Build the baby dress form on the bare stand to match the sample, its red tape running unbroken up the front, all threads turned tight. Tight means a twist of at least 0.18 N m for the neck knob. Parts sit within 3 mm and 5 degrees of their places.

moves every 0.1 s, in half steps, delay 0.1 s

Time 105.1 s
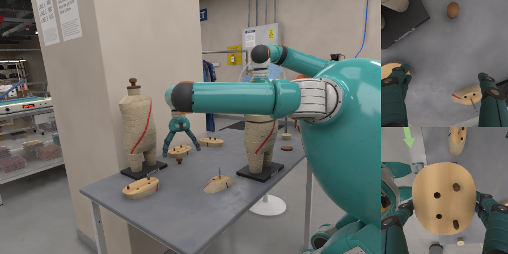C515 R567558502501600500429501570106t500437646i512560647m488560647e608501564 L483593507500600500597500525126t500575646i512426646m488426647e493526433

hold
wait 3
R500500500t500509501i500494501m500494501
R499498503t500501500i500500501m500500501
Rt500499500i500502500m500502500
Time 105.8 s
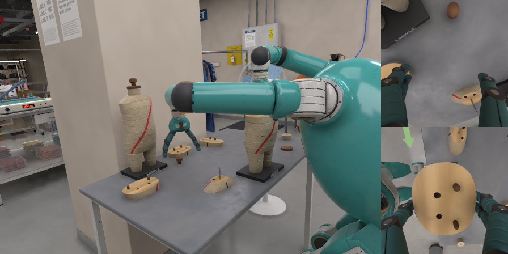C515 R567559502501600500429501570107t500436646i512560647m488560647e608502565 L483593507500600500597500525126t500575646i512426646m488426647e493526433

R500498500t500497500i500503500m500502500
Rt500496500i500503500m500503500
R500496500t500494500i500506500m500507500
R501484504t500496500
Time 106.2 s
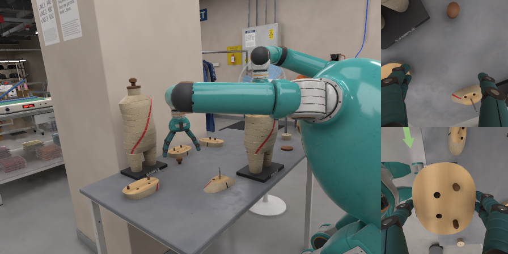C515 R567559502501600500429501570114t500432645i512564647m488563647e608502565 L483593507500600500597500525126t500575646i512426646m488426647e493526433

R504468511t500498500
R514458539500496500500i500501500
R525458570500494500500t500501500
R534480598500492500500
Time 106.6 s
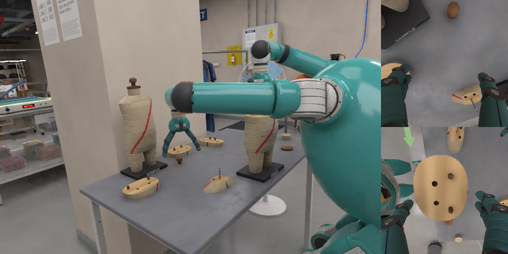C515 R569552508501600500427501569122t500429645i512568647m488569647e611500567 L483593507500600500597500525126t500575646i512426646m488426647e493526433

R537506612500492500500
R531532614e593532551
R526548612502496499500
R521558610
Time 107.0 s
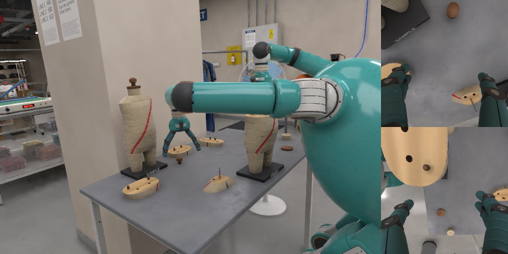C515 R576555531500600499424501565121t500430645i512568647m488569647e630504578 L483593507500600500597500525126t500575646i512426646m488426647e493526433

R519564610
R518564608500500500500
R517564606
R517564606
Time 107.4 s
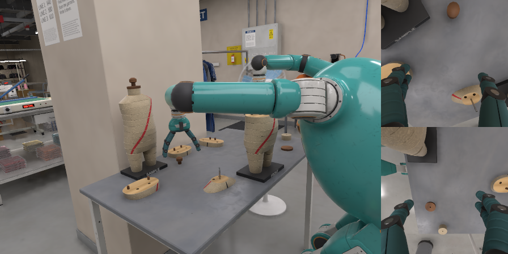C515 R580568555500600499424501564121t500430645i512568647m488569647e647513584 L483593507500600500597500525126t500575646i512426646m488426647e493526433

R517564606e548522504
R517566606502498499500
R516564603
R515556593
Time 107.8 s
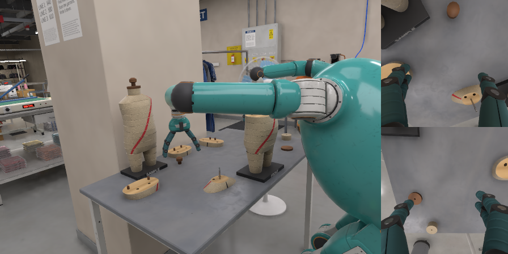C515 R584582577501600499423501564121t500430645i512568647m488569647e657519586 L483593507500600500597500525126t500575646i512426646m488426647e493526433

R514548580
R510536558
R506524540
R501512521
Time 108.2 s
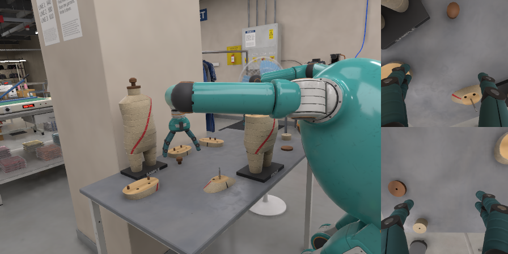C515 R586592593501600499423501564121t500430645i512568647m488569647e660524586 L483593507500600500597500525126t500575646i512426646m488426647e493526433

hold
hold
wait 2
B500500501
B501500507
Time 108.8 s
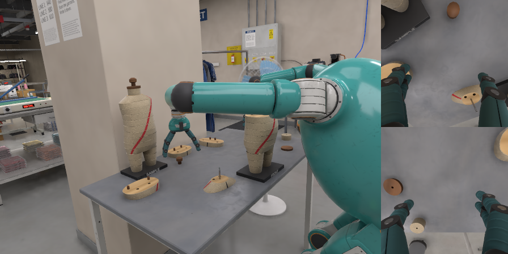C515 R586593594501600499423501564121t500430645i512568647m488569647e660525586 L483593507500600500597500525126t500575646i512426646m488426647e493526433

B502501518
R500500500 B504502531
B505503544
B506504555
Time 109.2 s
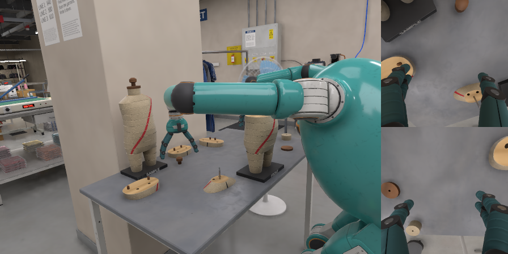C515 R581593593500600499421501561121t500430645i512568647m488569647e652525588 L481593502500600500596500528126t500575646i512426646m488426647e494526427

B507505563
B508506569
B508506575
B508506577
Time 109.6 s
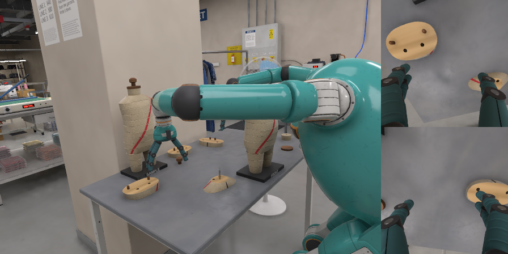C515 R550593581501600500410501544121t500430645i512568647m488569647e623525590 L469593472500600500588500547126t500575646i512426646m488426647e496526403

B508505577
B508505574
B507505570
B507505562
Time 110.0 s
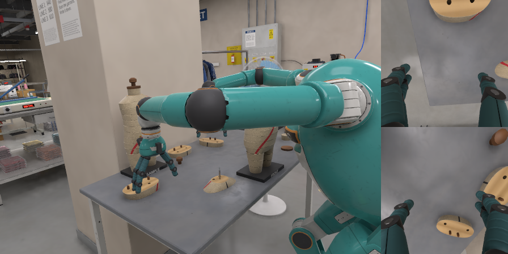C515 R518593560501600500403501523121t500430645i512568647m488569647e587525585 L463593435500600500576500566126t500575646i512426646m488426647e506526374

B506504553
B505503543
B503502531
B502501518
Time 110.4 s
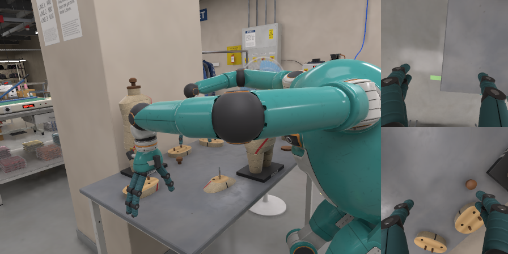C515 R498593540501600500400501507121t500430645i512568647m488569647e562525577 L465593409500600500564500577126t500575646i512426646m488426647e517526355

hold
hold
hold
hold
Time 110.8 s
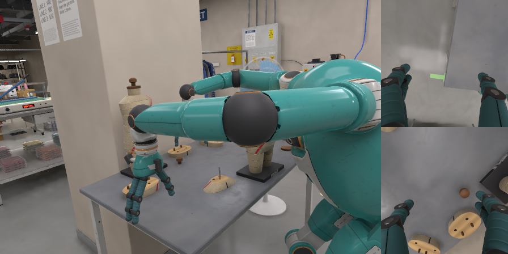C515 R494593536501600500400501504121t500430645i512568647m488569647e557525575 L465593404500600500561500579126t500575646i512426646m488426647e519526352

hold
R492504518500508500500
R483510541500520500500
R470516574500534500500
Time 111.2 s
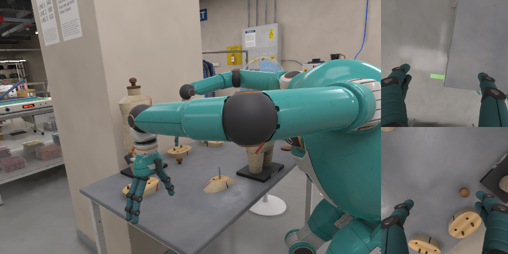C515 R494593538501600500400501506121t500430645i512568647m488569647e557525575 L465593404500600500561500579126t500575646i512426646m488426647e519526352

R457522602500546500500
R452528617500554500500
R452534619502556501500
R457542608502550501500
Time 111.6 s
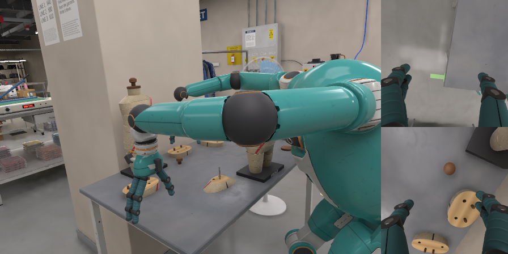C515 R487597554501600499405501532121t500430645i512568647m488569647e557528575 L465593404500600500561500579126t500575646i512426646m488426647e519526352

R463548589502542501500e466528475
R475546557501528503500
R486536529501514503500
R496522511
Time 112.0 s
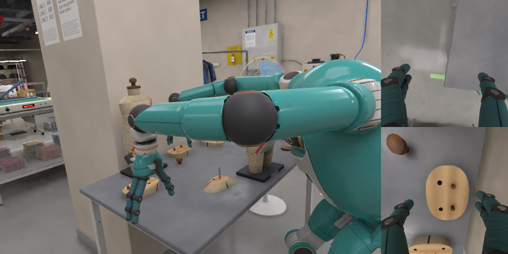C515 R478607576501600499423501563121t500430645i512568647m488569647e551534570 L465593404500600500561500579126t500575646i512426646m488426647e519526352

hold
hold
hold
hold
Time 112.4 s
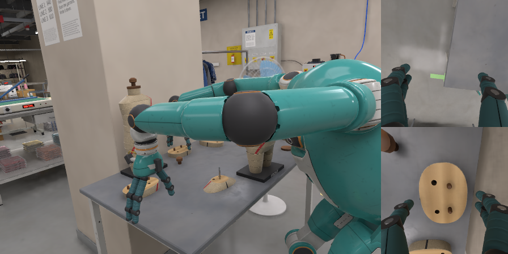C515 R478610578501600500424501565121t500430645i512568647m488569647e550536569 L465593404500600500561500579126t500575646i512426646m488426647e519526352

R499518497t500505500i500496499m500495500 L480506498500490500500
R499536497 L457510497500480500500
R501540498t500505500i500496500 L430518497500468500500
R500528500t500503500i500495500m500496500 L413520496500460500500
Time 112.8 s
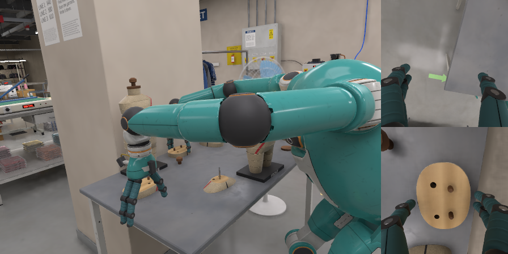C515 R478614577501600500424501565112t500435645i512564646m488564647e549538569 L459594403500600500553500585126t500575646i512426646m488426647e517527354

R500516500t500502500i500495500m500496500 L426518495500466500500
Rt500502500i500495500m500496500 L451512497499476502500
Rt500503500i500495500m500496500 L476504497
Rt500503500i500495500m500495500
